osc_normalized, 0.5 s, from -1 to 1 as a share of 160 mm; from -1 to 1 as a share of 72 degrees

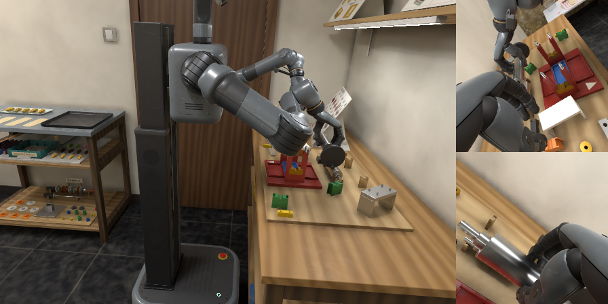R 522 17 912, 1 1 -100, 100 0 1, 34, tips 17 22 124, 26 72 125, 6 72 125, -15 73 121. L 436 270 987, 0 0 -100, -27 96 0, 30, tips 17 -23 123, 26 -70 125, 6 -70 125, -15 -70 121. Base. Camera 200 -1069 1283, -4 93 -37, 100 6 4

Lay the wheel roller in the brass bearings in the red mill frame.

[-0.531, -0.041, 0.283, 0.000, 0.000, 0.000, 0.61, 0.000, 0.000, 0.000, 0.000, 0.000, 0.000, 0.000, 0.000, 0.000, 0.000, 0.000, 0.000, 0.000, 0.000, 0.000, 0.000, 0.000, 0.000, 0.37, 0.000, 0.000, 0.000, 0.000, 0.000, 0.000, 0.000, 0.000, 0.000, 0.000, 0.000, 0.000, 0.000, 0.000, 0.000]
